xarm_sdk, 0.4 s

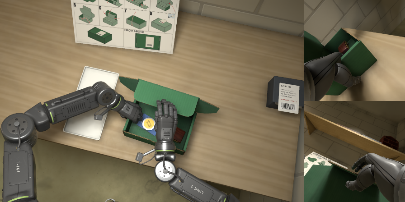R 558 60 1055, 73 49 -48, 53 4 85, 35, tips 12 15 104, 18 63 106, 3 63 105, -11 60 101, -23 66 91. L 535 161 837, 2 -1 -100, -6 100 -1, 14, tips 13 -26 104, 17 -53 106, 3 -53 105, -10 -53 102, -23 -54 92. Base. Camera 270 -46 2043, 29 13 -95, 42 -91 0
right.set_servo_cartesian([557.8, 60.2, 1054.7, 119.5, -13.5, 116.5])
right.set_gripper_position(370)
right.move_thumb(12.3, 15.4, 104.5)
right.move_index(17.8, 62.9, 105.7)
right.move_middle(3.2, 63.4, 105.4)
right.move_ring(-10.9, 60.1, 101.5)
right.move_little(-23.1, 65.6, 91.4)
left.set_servo_cartesian([535.1, 161.5, 837.2, -179.6, 1.0, -176.6])
left.set_gripper_position(152)
left.move_thumb(12.5, -25.6, 104.3)
left.move_index(17.5, -52.5, 105.6)
left.move_middle(3.1, -52.8, 104.7)
left.move_ring(-10.4, -53.3, 102.0)
left.move_little(-23.3, -54.4, 91.7)
base.move(0.0, 0.0, 0.0)

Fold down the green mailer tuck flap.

right.set_servo_cartesian([511.3, 2.5, 1098.5, 122.6, -14.1, 115.8])
right.set_gripper_position(372)
right.move_thumb(12.5, 15.7, 104.7)
right.move_index(17.7, 62.4, 105.8)
right.move_middle(3.3, 63.0, 105.4)
right.move_ring(-10.9, 63.2, 102.0)
right.move_little(-22.9, 65.2, 91.4)
left.set_servo_cartesian([535.1, 165.6, 844.8, -179.9, 0.2, -176.6])
left.set_gripper_position(312)
left.move_thumb(12.5, -17.7, 104.3)
left.move_index(17.5, -60.3, 105.0)
left.move_middle(3.1, -60.7, 104.7)
left.move_ring(-10.4, -61.2, 102.0)
left.move_little(-23.3, -63.2, 91.7)
base.move(-0.1, 0.0, 0.0)
